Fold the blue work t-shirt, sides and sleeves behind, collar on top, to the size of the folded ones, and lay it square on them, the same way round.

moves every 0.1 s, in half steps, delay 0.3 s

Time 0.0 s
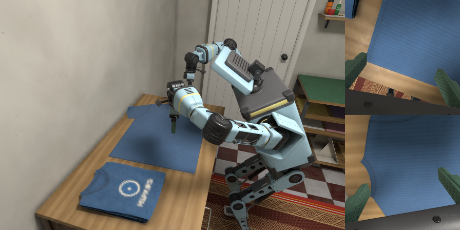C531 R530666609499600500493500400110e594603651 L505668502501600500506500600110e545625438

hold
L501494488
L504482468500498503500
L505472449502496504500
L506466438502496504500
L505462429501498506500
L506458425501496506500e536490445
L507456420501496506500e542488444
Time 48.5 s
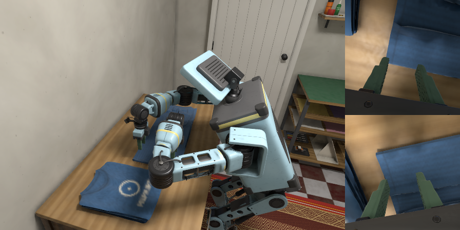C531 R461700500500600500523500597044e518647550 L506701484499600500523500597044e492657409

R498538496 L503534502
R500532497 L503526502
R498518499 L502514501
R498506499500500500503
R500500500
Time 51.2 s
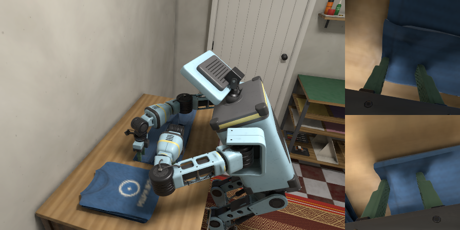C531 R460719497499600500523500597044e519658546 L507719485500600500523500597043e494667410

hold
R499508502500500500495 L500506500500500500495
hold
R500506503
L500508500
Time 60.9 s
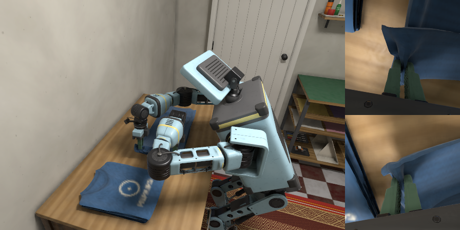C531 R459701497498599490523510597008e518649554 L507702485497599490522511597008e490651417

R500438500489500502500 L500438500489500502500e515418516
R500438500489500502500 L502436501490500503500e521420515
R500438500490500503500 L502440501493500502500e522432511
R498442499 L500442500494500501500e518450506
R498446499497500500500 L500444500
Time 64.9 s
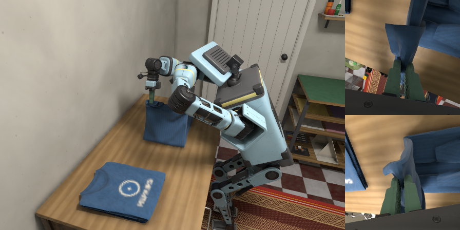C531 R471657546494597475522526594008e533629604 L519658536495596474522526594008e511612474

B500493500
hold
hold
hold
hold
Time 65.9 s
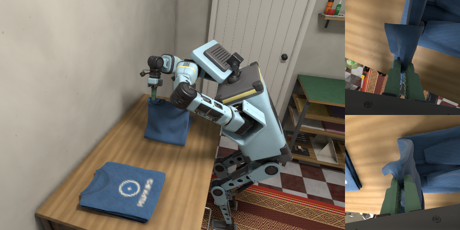C531 R473657554494597475522526594008e535629612 L521658544495596474522526594008e513612482

hold
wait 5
R503502512 L503502512
R507502528499500502500 L505502526502500501500
R507504538496500502500 L508504536
R507506540 L510506540e494508538
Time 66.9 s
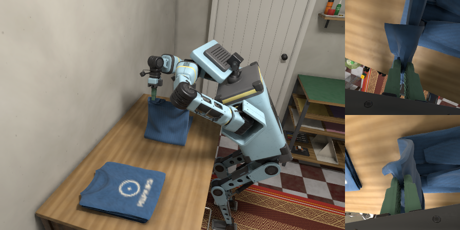C531 R473657554494597475522526594008e535629612 L521658544495596474522526594008e513612482

R511508543497500500500 L511508543501500498500e493512542
R511510546497500500500 L511510546
R512514551497500500500 L511514548503500500500
R512518554497500500500 L512518551
R512520554497500500500e517518565 L512522554
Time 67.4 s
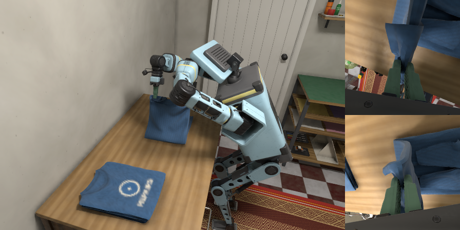C531 R475659564493596473522528594008e535631625 L523659553495597475522525594008e512613492

R512524554496500499500e520520564 L514526555503500500500
R513530557494500501500e516522562 L514530555
R513538557 L512534554
R513536557497500500500 L511536556503500500500
R512538554494500501500 L512540554
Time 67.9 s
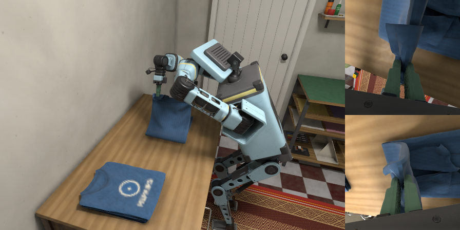C531 R479663578492595470521531593008e538636643 L526664568495597477522523595008e512614505

R512546551 L512546551
R513550550497500500500 L513548550503500500500
R513552547497500500500 L511550546
R509554544494500501500e531526543 L511552543503500500500
R507556540e528528536 L510556540e510524537
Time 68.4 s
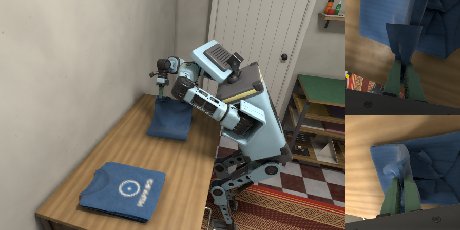C531 R482675594492594466521535591008e544645658 L530675583495598478522522595008e513621520

R510556537497500500500e526534529 L508556536503500500500e509528534
R509554532496500502500e524532525 L506556532e503550527
R506556529 L507556528503500500500e497570525
R505556524497500500500e509518512 L507554525e497570520
R506554519497500500500e518528513 L505552521e501562516
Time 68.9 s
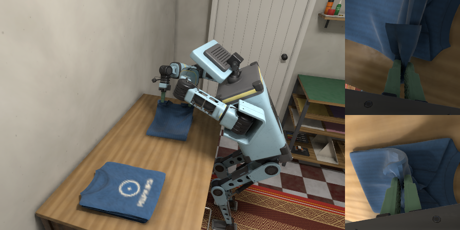C531 R485690605491592463521538590008e552654668 L532690594496598480522520595008e516629531

R504548518496502502500e517530510 L505548516502500501500e500548513
R504548515 L503546512e502542507
R503542512497500500500 L502540511503500500500e502536507
R501534508 L501534508e502536504
R502520504 L502520504
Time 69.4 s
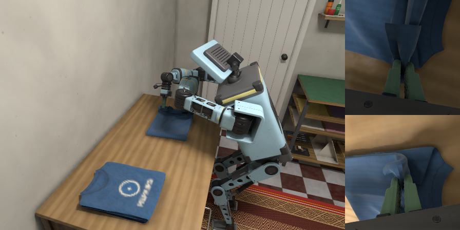C531 R486703611491591460521541589007e557662673 L534703600496598482522519596008e516646537

L502506501
R500500500
hold
R500500500500500500505 L498500499500500500505
hold
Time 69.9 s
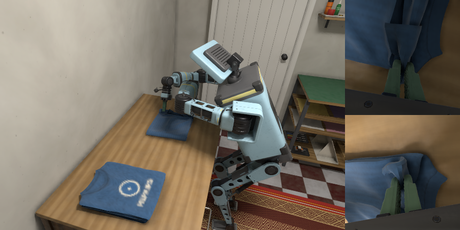C531 R486712614490591459521542588007e559666674 L534712603496598483522517596008e516653538

R500500503500500500509 L500500500500500500506
R501500506
R501500506500500500509 L500500500500500500509
R502500504
R502500504
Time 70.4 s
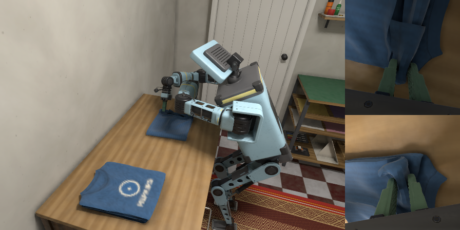C531 R486712614490591459521542588019e559666674 L534712602496598483522517596019e516653538

R502492507 L500492500
R501484508 L500484503
R502474511 L500474503e502502504
R502470511500500500503 L502470504e502510501
R501474508506500499500 L500476503506500499500e496508495
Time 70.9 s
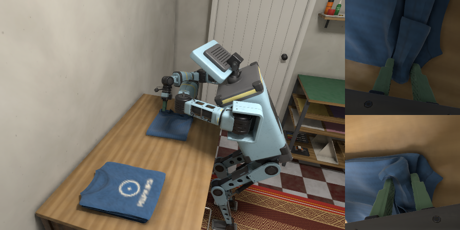C531 R487711615490591459521542588028e560666675 L534711602496598483522517596028e516653538

R501484506512500497504 L500482503510500497504
R500488503518500496500 L500486503512500497500
R499486504521500495507 L500486503515500496503
R501486506522500494500 L500486503516500495500
R500486503523500492504 L502484501518500496503
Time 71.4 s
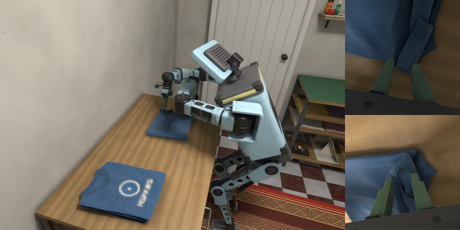C531 R487705618491593463521538590028e559662675 L534705603497599487522514597032e515654536

R500486500528500493500 L500484500520500497500
R500484497528500493503 L498484499521500495504
R498484496528500493500 L500484497522500494500
R498486493530500493504 L499486494522500494504
R498488489530498493500e466468455 L498488493522500494500
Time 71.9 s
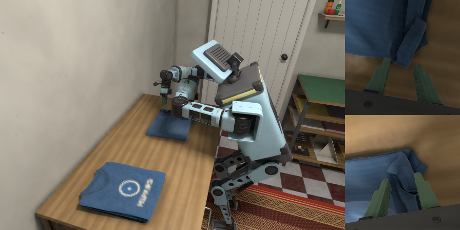C531 R487702619496598481522519596039e553655670 L534701604500600501523499597038e511654529

R497486488530498493504 L497488490522500494503
R496488485530500493500 L497488488522500494500
R494490481529500491503e470470443 L495492486521500495504
R494492478528500493500e471464439 L495492486521500495500
R495490476528500493503e475464437 L496494485521500495500
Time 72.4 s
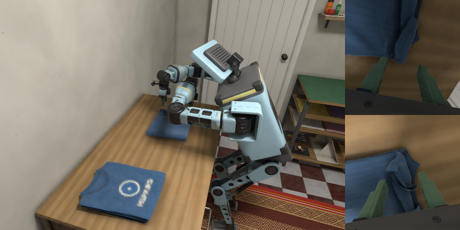C531 R487697617503599512522487597050e545648659 L534696602505597524522475594049e507658518

R495492476528500493500e477466431 L496496482519500494500e494522448
R493494475526500495500e480470430 L496498482519500494505e497520448
R492494474522500497500e482474430 L495496484518500496500
R493500475519500494504e489482434 L496502482515500496500
R493498480518498496500e491488441 L494500485512500497500
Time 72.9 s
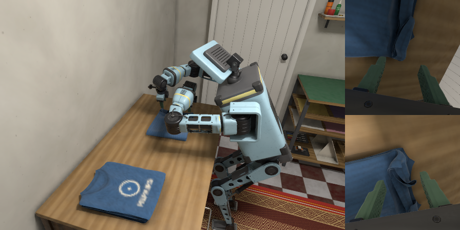C531 R486695611510592539521460589056e537639641 L533695598510590543520456588053e504665504

R496500482515498496500e491500451 L497500488511500496500
R497498488508500499500e494500468 L498498493
Re500498490 L500502497503500500503
R499500502500500500500
R500500503
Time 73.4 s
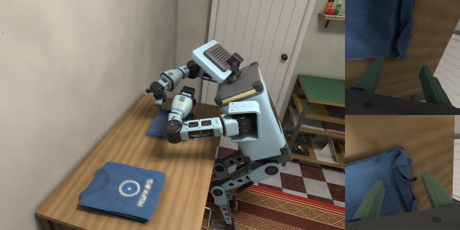C531 R484694605512583555518444581060e534635624 L532694594513582555518443580058e505670492

hold
L500500500500500500503
L500500500500500500503
hold
hold
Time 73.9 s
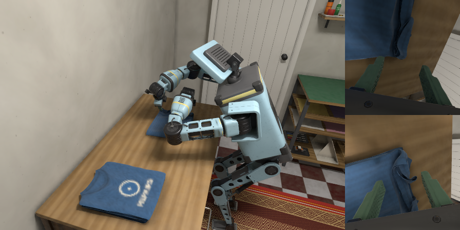C531 R484694605513582556518443580060e534635623 L532694593513582556518442580058e505671491

R506510489497500500485 L494510491494500501484
R508520479494500501472 L489520484492502501471
R508526479492500501500 L489524484493502502500
R509526484492500501482 L491526488493500502489
R507524490492500501500 L493526492492500501500
R506526492493500502491 L496526495492500501491
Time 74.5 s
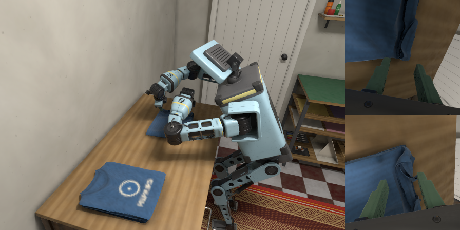C531 R485697603513583554519444581040e534636623 L531696592513583554519445581033e505671491

R504528498493500502500 L498528499493500502500
R500530503492500501495 L500532503493500502495
R501532508492500501500 L501534508493500502500
R502532511493500502500 L503534512492500501500
R502524514493500502500e503506522 L503526512492500501500
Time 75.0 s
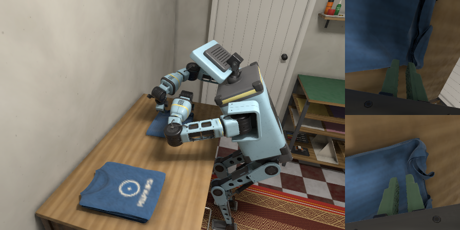C531 R486704600511587548519451585013e534639626 L529704590511587548520451585013e505673491

R505520514492500501500e505500524 L505520514493500502500
R506512519492500501500 L504512518493500502500
R506508522493500502503 L505508524493500502503
R506504529493500502503 L507504528492500501503
R508502533492500501500 L509502532490498503500
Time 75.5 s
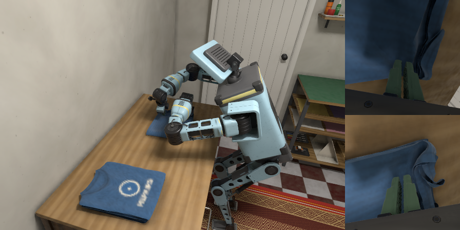C531 R487711603510591541520458588006e534642632 L530712593510591541521458588005e506675497

R508502536492500501500 L508502536492498504500
R508502536492500501500 L510504537493500502500
R509502534492502501500 L509502534493500502497e508486546
R508504533493502502497 L508502533493500502500e508482543
R507504530493500502500 L507504530492500501500
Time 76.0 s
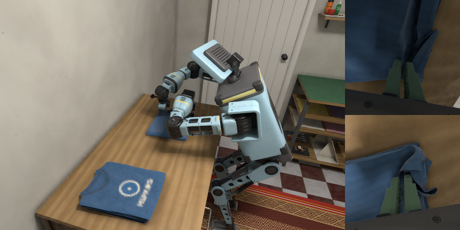C531 R489713611508593535521464591008e538642643 L532713601508594534521465591007e507673509

R507506528493500502506 L507506528492500501506
R505508526493500502500 L505506526493500502500
R505508526494500501500e519498529 L507506525494500501500
R507504525494500501500e517494525 L507506525496500502500
R507502525 L507504525497500500500
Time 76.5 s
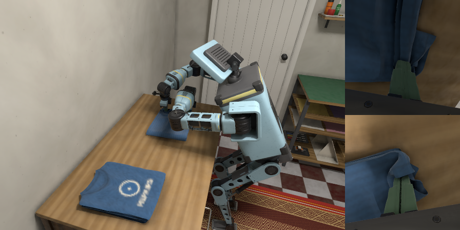C531 R491714620507596528522472593002e543642654 L534714610506596527522472594000e510669521

R506502529497500500500 L507500528
R507500530 L509500529500500500500
R507498525 L508498526
R506494519 L505496521
R502486511503500500500 L502486511503500500500
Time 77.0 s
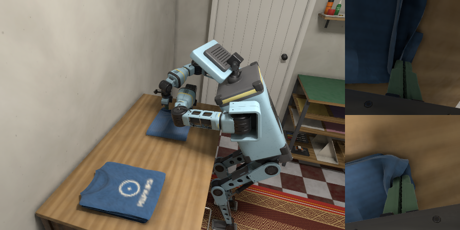C531 R492715627506597524522476594002e547642661 L535715617506597523522476595002e514669530

R500476503506500499505 L499474502506500499505
R500464497507500498500 L500462497508500499500
R500456497510500497504 L500454497510500497504
R498456496511500498500e493472482 L500454497510500497500
R498460496512500497503e489474477 L500460497510500497503
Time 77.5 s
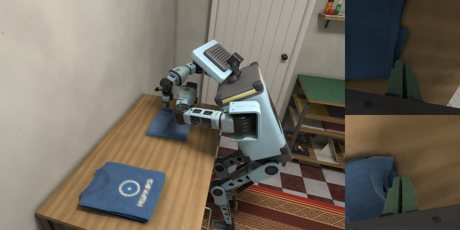C531 R494712631506597525522474594004e549640664 L536712621506597525522474594004e515667533

R498468493511500496500e489480477 L498468493511500498500
R497476488510500497507e489484477 L498474489511500498507
R493478482510500497500 L496478482510500497500
R491480478510500497508 L495480476510500497508
R489480472511500498500 L494482471510500497500e482502457
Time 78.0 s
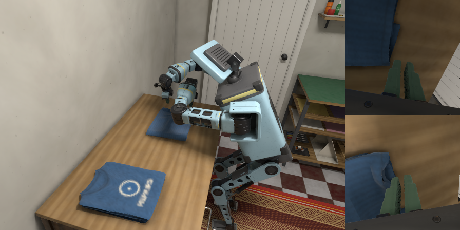C531 R493701630508594534521465591008e547634659 L536701620508594534521465591008e512665529

R486480465511500498511 L495482464511500496511e481502451
R485484456511500496500 L492482457511500496500
R483486452511500496512 L490484453511500498512
R481488449512500497500 L491488448511500498500
R479490447511500498514e478498426 L489490444512500497514
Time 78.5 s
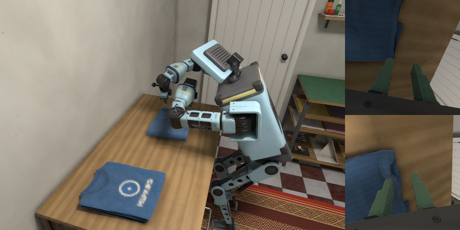C531 R491695623510590543520455587034e542631649 L535695613510590543520456587034e508666518

R480494443511498498500e480492416 L490494440511502496500
R479496445511498498500e485498416 L491494441510502497500
R486498465508500499500e490504443 L495498464507500498500
R496500489
R500500503
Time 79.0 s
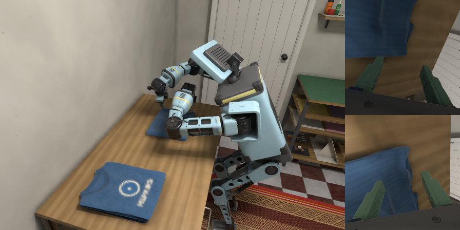C531 R485692609513584553519446582060e536631629 L532692598512584553519445582060e505670499

hold
hold
L500500497 B500503500
B500507500
B500511500
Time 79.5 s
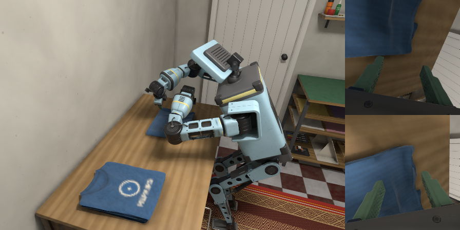C531 R484692605513582556519443580060e535631622 L532692594513582556519443580060e505672493

B500516500
B500520500
B500524501
B500528501
B500531500
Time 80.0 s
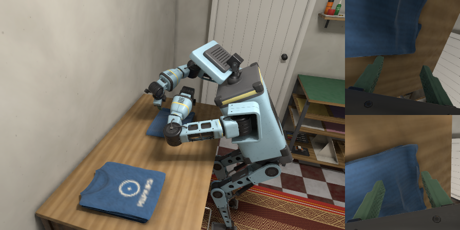C531 R483692600513582556519443580060e533631617 L531692589513582555519443580060e504672488

B500532500
B500534501
B500536501
B500537500
B500537500
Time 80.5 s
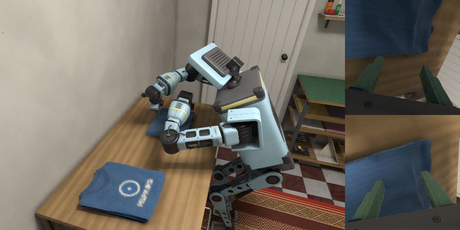C531 R479692585513582556518443580060e530631602 L527692574513582556519443580060e500672473

B500536501
B500535501
B500534500
B500532500
B500529500
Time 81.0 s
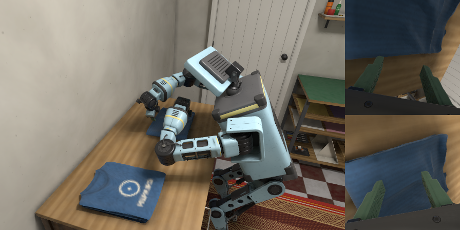C531 R474692565513582556518443580060e525631582 L522692554513582556518443580060e496672453

B500525501
B500522501
B500518500
B500514500
B500509500
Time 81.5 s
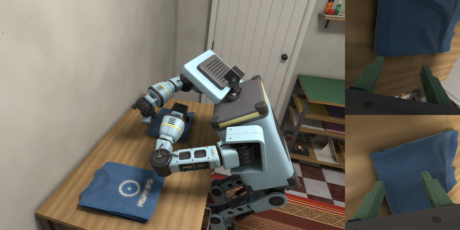C531 R470692548513582556518442580060e521631566 L518692537513582556518443580060e492672437

B500504500
hold
hold
hold
hold
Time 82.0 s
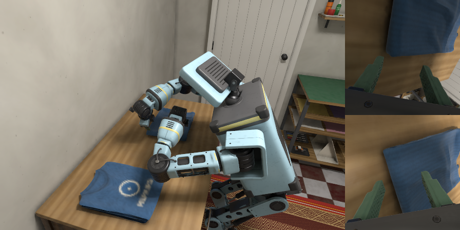C531 R469692541513582556518442580060e519631559 L517692530513582556518443580060e490672430

R500508503 L499510504
R500518510 L500520510
R500526513 L500526513
R499530514 L499530514
R501532516 L502532517
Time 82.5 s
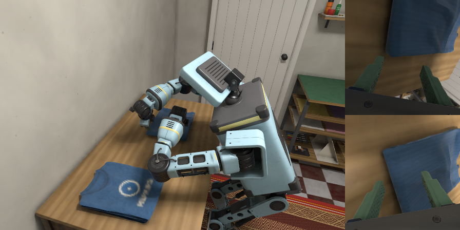C531 R469692542513582556518443580060e519632559 L517693531513582556518443580060e491672430

R502532517 L502534517
R502534517 L501536518
R501534518 L501536518
R501532518 L503532520
R504530518e500506510 L504530518
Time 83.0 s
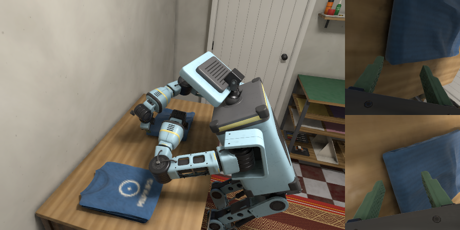C531 R469701546513582556518442580060e519636563 L517701535513582556518443580060e492677433

R504528518 L504530515
R502524517 L502526517
R502520514 L504520515
R503516510 L502518511
R502510504
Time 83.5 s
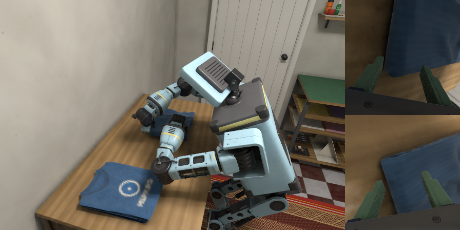C531 R470709551513582556518442580060e519639566 L518710540513582556518443580060e494682437

L502502501
hold
hold
R499500502
L500502500
